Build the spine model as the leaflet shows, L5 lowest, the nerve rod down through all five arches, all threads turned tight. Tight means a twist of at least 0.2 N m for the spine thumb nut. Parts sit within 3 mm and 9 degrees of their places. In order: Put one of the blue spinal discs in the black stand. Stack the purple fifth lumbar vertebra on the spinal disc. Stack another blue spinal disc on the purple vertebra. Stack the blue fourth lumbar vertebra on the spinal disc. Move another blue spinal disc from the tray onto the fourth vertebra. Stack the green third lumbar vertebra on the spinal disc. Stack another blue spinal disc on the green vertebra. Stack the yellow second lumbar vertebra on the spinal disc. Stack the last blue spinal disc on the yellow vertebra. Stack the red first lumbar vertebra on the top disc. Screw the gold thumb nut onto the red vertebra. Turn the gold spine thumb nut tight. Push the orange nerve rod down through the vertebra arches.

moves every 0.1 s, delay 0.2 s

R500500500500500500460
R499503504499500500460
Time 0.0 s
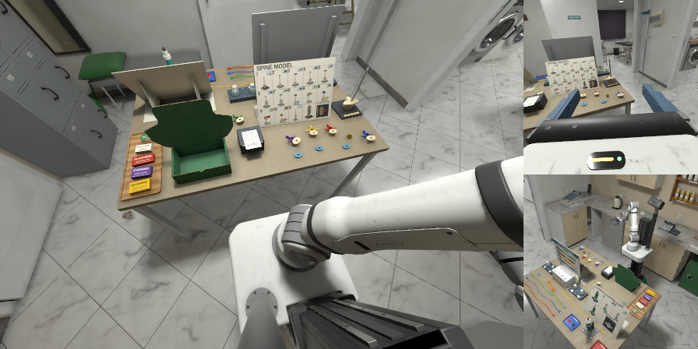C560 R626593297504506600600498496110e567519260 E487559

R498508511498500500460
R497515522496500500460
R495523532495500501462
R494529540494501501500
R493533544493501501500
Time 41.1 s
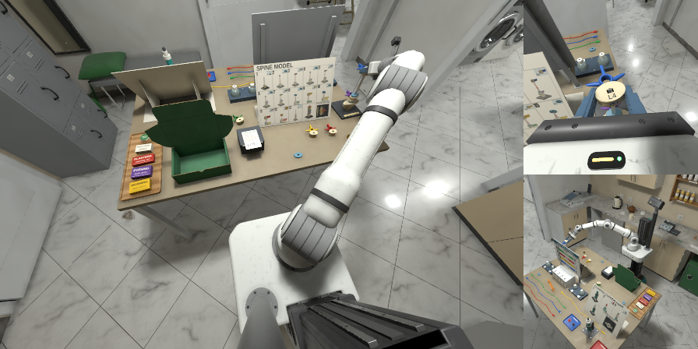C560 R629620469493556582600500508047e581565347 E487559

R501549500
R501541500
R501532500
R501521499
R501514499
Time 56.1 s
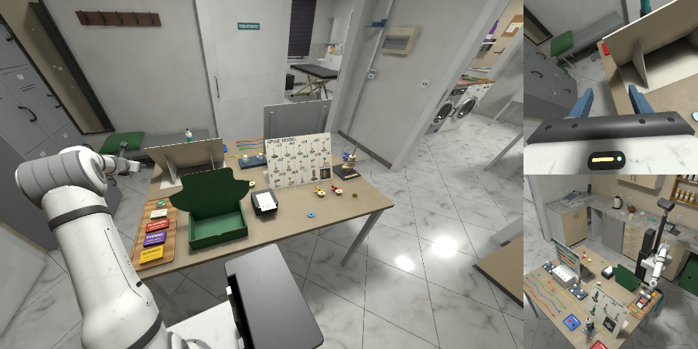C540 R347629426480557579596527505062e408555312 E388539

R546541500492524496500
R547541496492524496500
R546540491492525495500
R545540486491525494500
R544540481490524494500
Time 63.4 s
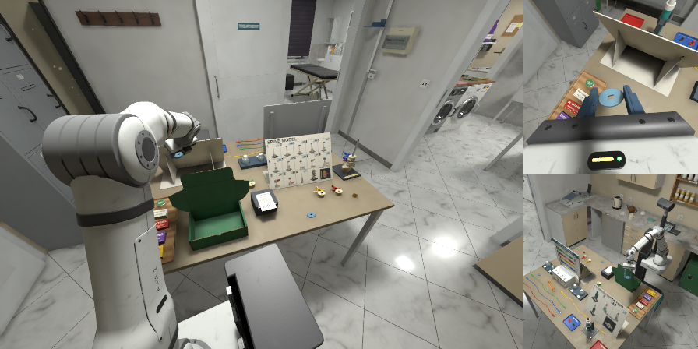C540 R408604413447574542562500579043e449532300 E388539

B479500495
B473500494
B468500491
B464501490
B460501489
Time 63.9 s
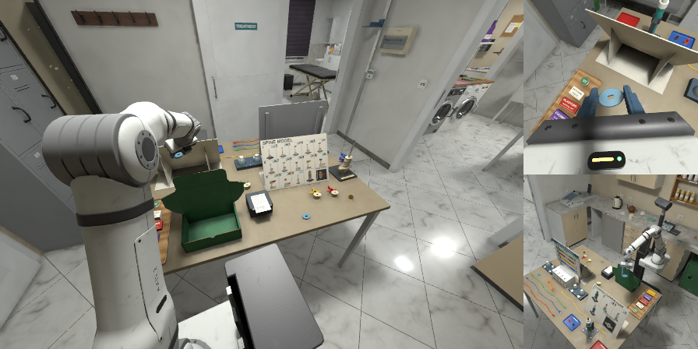C540 R408604413447574542562500579043e449532300 E388539

B455501490
B452501490
B449501490
B447502489
B445502490
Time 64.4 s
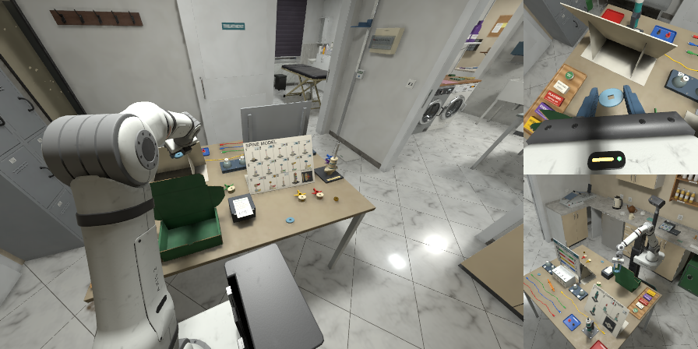C540 R408604413447574542562500579043e449532300 E388539

B445502490
B444502492
B444502493
B445502494
B446502495
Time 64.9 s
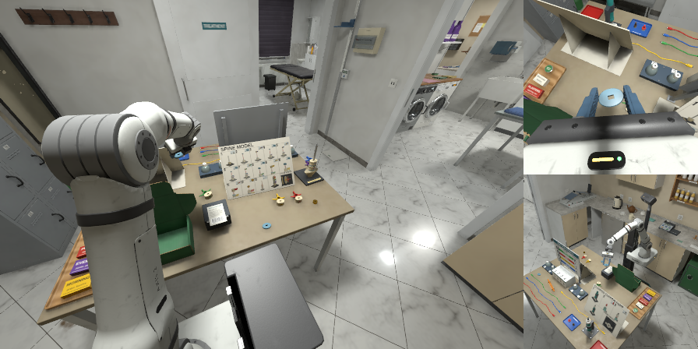C540 R408604413447574542562500579043e449532300 E388539

B448502496
B451503497
B454503498
B458503500
B462503502
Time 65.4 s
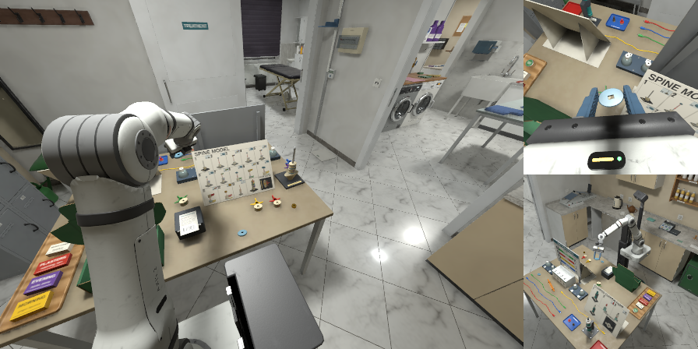C540 R407604413447574542562500579043e449532300 E388539

B467503503
B471503504
B476504505
B482504506
B488504506
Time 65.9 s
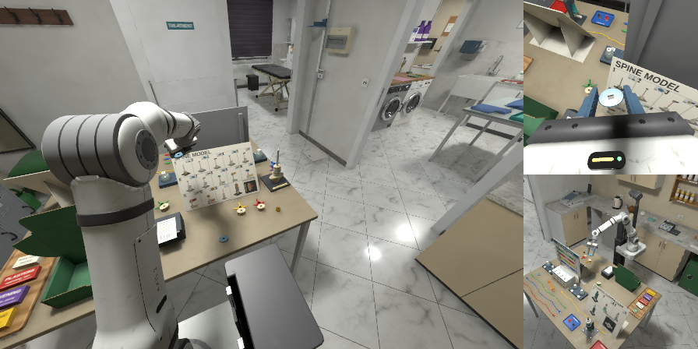C540 R408604413447574542562500579043e449532300 E388539

B493504506
B497504503
B499504496
B500504485
B500504469
